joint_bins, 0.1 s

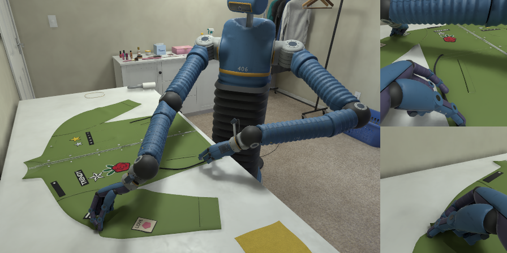R joints 69 7 -47 31 -8 -64 133, 1145 -277 13, 71 3 -70, 4 -100 -1, 0, tips 19 34 145, 16 50 138, 7 37 67, -10 36 58. L joints 71 38 -83 99 99 -38 21, 666 -46 32, -44 -51 -74, -76 65 0, 30, tips 16 -9 144, 15 -74 142, 6 -34 77, -8 -31 70. Torso joints 331. Camera 1633 191 682, -85 -28 -45, -32 95 1

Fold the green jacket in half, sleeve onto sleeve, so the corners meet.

128 128 128 128 128 128 128 0 128 128 128 128 128 128 128 128 128 128 128 128 128 128 128 128 128 128 128 68 128 128 128 128 128 128 128 128 128 128 128 128 128
